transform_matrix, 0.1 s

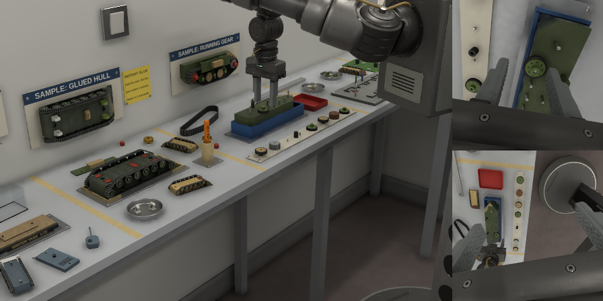R 457 -78 507, 0 0 -100, -79 -61 0, 110. L 459 290 108, 0 0 -100, 95 32 0, 46. Base. Camera -904 1157 694, 80 -43 -42, -48 -88 -2
right matrix: 0.612 -0.791 0.002 0.457 -0.791 -0.612 0.000 -0.078 0.001 -0.002 -1.000 0.507; gripper: 0.110
left matrix: -0.325 0.946 -0.001 0.459 0.946 0.325 0.001 0.290 0.002 0.000 -1.000 0.108; gripper: 0.046
base: 0.000 0.000 0.000

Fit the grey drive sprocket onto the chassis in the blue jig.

right matrix: 0.612 -0.791 0.003 0.457 -0.791 -0.612 -0.001 -0.077 0.002 -0.002 -1.000 0.507
left matrix: -0.326 0.946 -0.002 0.413 0.946 0.326 0.001 0.306 0.002 -0.002 -1.000 0.102
